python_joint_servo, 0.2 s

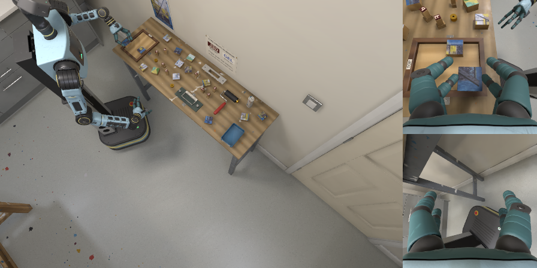R joints -20 12 5 72 85 -62 27, 300 -175 692, 33 78 -54, 36 -63 -69, 112, tips 19 -66 131, 19 66 131, -19 66 131, -19 -66 131. L joints -36 32 16 126 74 -68 28, 336 229 905, 33 -62 -71, -88 -47 1, 57, tips 19 36 131, 19 -37 131, -19 -29 132, -19 30 132. Torso joints 785. Base. Camera 550 -1069 2324, 5 32 -95, 95 -30 -5
right.servo_j([-0.353, 0.215, 0.083, 1.256, 1.490, -1.079, 0.474])
right.gripper.move(0.112)
right.move_thumb(0.019, -0.066, 0.131)
right.move_index(0.019, 0.066, 0.131)
right.move_middle(-0.019, 0.066, 0.131)
right.move_ring(-0.019, -0.066, 0.131)
left.servo_j([-0.625, 0.560, 0.275, 2.194, 1.286, -1.184, 0.493])
left.gripper.move(0.057)
left.move_thumb(0.019, 0.036, 0.131)
left.move_index(0.019, -0.037, 0.131)
left.move_middle(-0.019, -0.029, 0.132)
left.move_ring(-0.019, 0.030, 0.132)
torso.move(0.785)
base.move(0.000, 0.000, 0.000)

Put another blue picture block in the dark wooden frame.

left.servo_j([-0.654, 0.543, 0.282, 2.205, 1.275, -1.168, 0.490])
left.move_thumb(0.019, 0.037, 0.131)
left.move_middle(-0.019, -0.015, 0.129)
left.move_ring(-0.019, 0.016, 0.129)
